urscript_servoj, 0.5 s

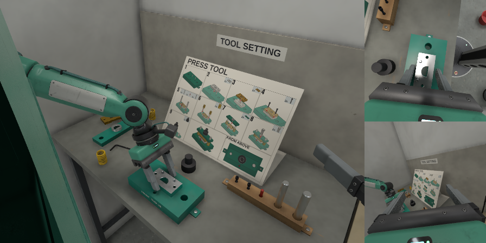R joints 6 15 -18 116 -102 50 -48, 526 -18 315, 39 92 -7, 92 -40 -5, 110. L joints -8 62 -31 114 65 -52 133, 367 311 52, 11 -41 -90, -97 -24 0, 56. Torso joints 862. Base. Camera 150 -91 555, 47 68 -56, 82 -57 0
servoj([0.1030, 0.2642, -0.3119, 2.0187, -1.7817, 0.8752, -0.8450]) # right
rq_move(0) # right
servoj([-0.1357, 1.0768, -0.5358, 1.9924, 1.1366, -0.9132, 2.3164]) # left
rq_move(126) # left
set_torso([0.862])
set_base([0.000, 0.000, 0.0000])

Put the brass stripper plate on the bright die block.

servoj([-0.1623, 1.2937, -0.4517, 2.0554, 1.2319, -0.9636, 2.3170]) # left
rq_move(95) # left
set_base([0.000, 0.000, -0.0004])
